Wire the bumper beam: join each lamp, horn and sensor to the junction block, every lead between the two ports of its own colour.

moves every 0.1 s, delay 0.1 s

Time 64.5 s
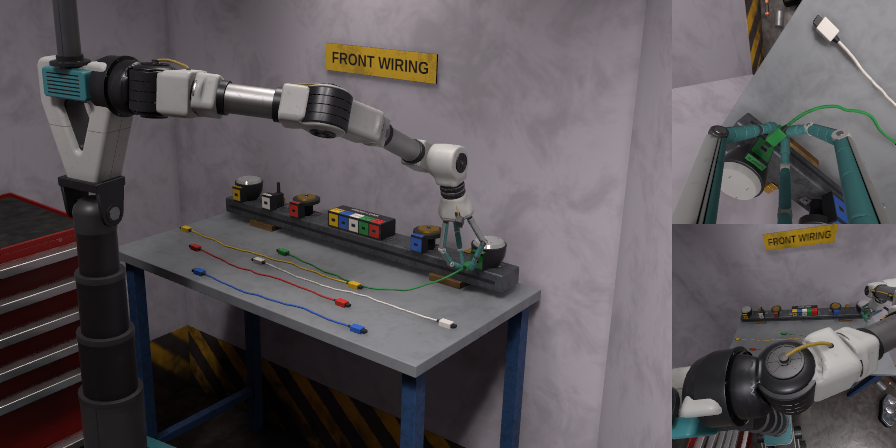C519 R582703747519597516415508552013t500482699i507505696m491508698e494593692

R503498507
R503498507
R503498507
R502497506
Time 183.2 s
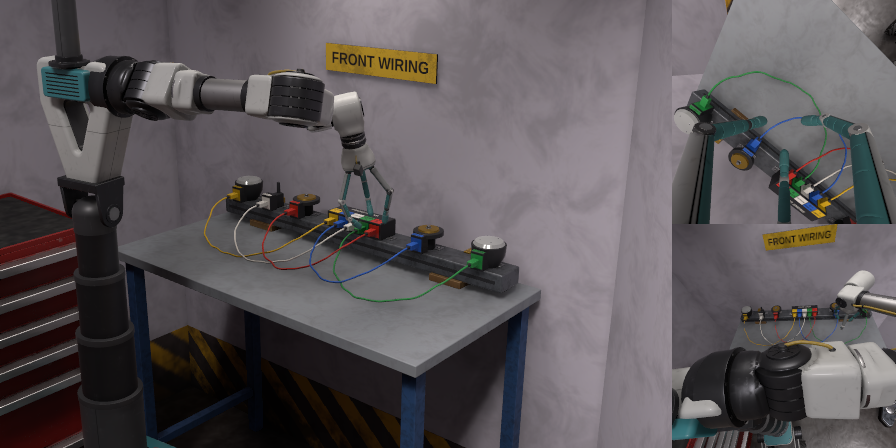C519 R523674753521597513415512552059t500464699i532518699m469518699e480581659

done
